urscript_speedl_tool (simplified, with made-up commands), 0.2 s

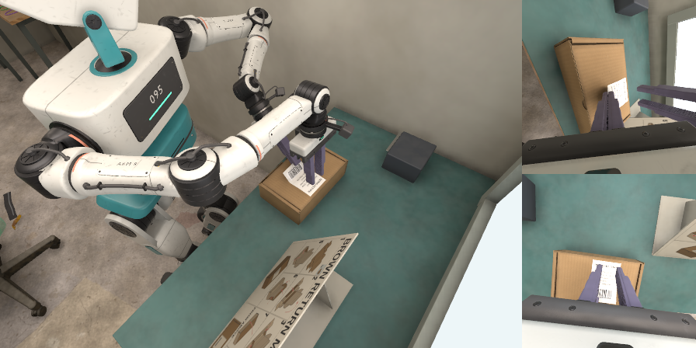R 102 692 489, 9 99 -10, -68 -1 -74, 30. L 53 726 569, 52 68 -52, 50 -74 -46, 0. Base. Camera 826, -6 81 59, 100 7 0

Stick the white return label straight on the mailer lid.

right: speedl(in_tool([0.000, -0.016, 0.010, 0.00, 0.00, 0.00]), a=5)
right: rq_move(195)
left: speedl(in_tool([0.000, 0.000, 0.000, 0.00, 0.00, 0.00]), a=5)
left: rq_move(255)
set_base([0.000, 0.000, 0.00])
